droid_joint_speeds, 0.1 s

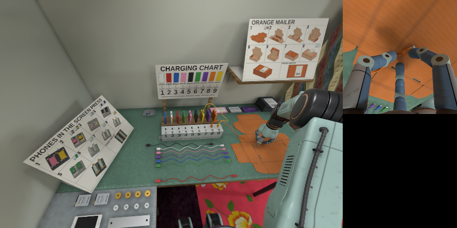R joints 41 45 82 5 45 131, 409 -402 28, -2 -5 -100, -100 -8 2, 23, tips 0 -16 147, 23 13 147, -14 8 146. Torso joints 244. Base. Camera 55 201 695, 70 -8 -71, -12 -99 0

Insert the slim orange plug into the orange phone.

[0.00, 0.00, 0.00, 0.00, 0.00, 0.00, 0.82, 0.000, 0.000, 0.000, 0.000, 0.000, 0.000, 0.000, 0.000, 0.000, 0.000, 0.000, 0.000, 0.00]
